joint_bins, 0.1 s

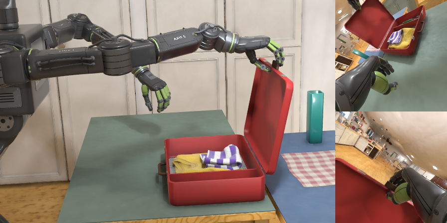R joints 92 5 -84 37 35 -38 56, 817 -78 350, 56 1 -83, 83 0 56, 20, tips 15 31 124, 21 66 125, 4 66 125, -13 69 122, -28 65 110. L joints 104 71 -123 115 78 -30 7, 457 256 145, 8 -1 -100, -75 66 -6, 30, tips 15 -24 124, 21 -69 125, 4 -70 125, -12 -70 122, -28 -72 109. Torso joints 418. Base. Camera 456 -1635 672, 2 96 -28, 100 -4 -5

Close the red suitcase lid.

129 132 127 137 128 123 131 13 128 127 128 128 128 128 128 128 128 128 128 128 128 128 128 128 128 128 128 128 128 128 81 128 128 128 128 128 128 128 128 128 128 128 128 128 128 128 128 128 128 128
